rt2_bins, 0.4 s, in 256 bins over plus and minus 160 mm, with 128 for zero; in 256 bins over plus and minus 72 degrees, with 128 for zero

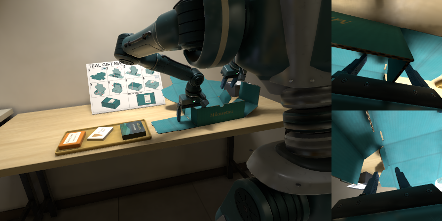R 569 -111 123, 57 6 -82, -7 100 2, 45. L 486 116 17, 32 1 -95, -5 100 0, 106. Base. Camera -395 394 380, 93 -17 -33, -21 -97 -8

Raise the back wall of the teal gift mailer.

0 142 129 102 128 126 128 176 128 128 128 128 128 128 8 128 128 128
